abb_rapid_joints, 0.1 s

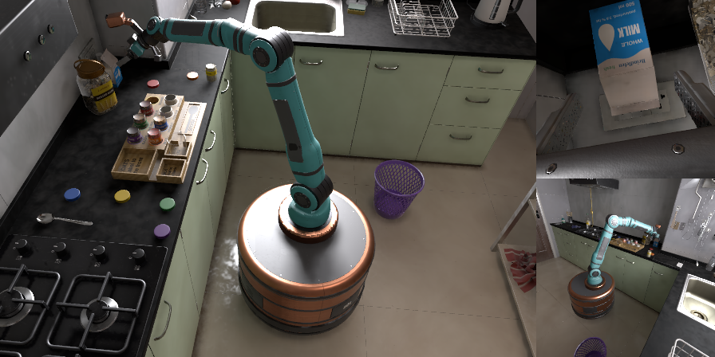R joints -63 17 89 46 34 -60, 392 852 955, -5 80 -60, -100 -6 0, 94. Base. Camera -1121 21 1953, 68 9 -73, 15 -99 2
MoveAbsJ [-63.1,16.5,89.0,45.6,34.3,-59.9], vmax, fine, tool0;
g_MoveTo 94.5;
Set_base [0.0,0.0,0.0];

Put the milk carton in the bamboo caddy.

MoveAbsJ [-64.7,20.8,86.3,46.5,32.0,-60.3], vmax, fine, tool0;
